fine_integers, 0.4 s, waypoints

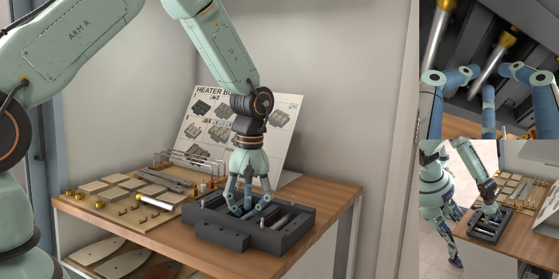R 477 -142 38, 0 0 -100, -2 100 0, 29, tips 0 -22 146, 20 11 146, -20 11 147. Base. Camera -246 -577 405, 77 59 -24, 61 -79 2
47719,-14183,3780,357,-31370,43,2910,0,-2204,14570,2014,1085,14640,-2012,1060,14656,0,0,0

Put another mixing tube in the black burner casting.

46371,-10286,7695,4131,-31109,54,3974,0,-2733,14656,2344,1317,14698,-2305,1372,14710,-1,0,0
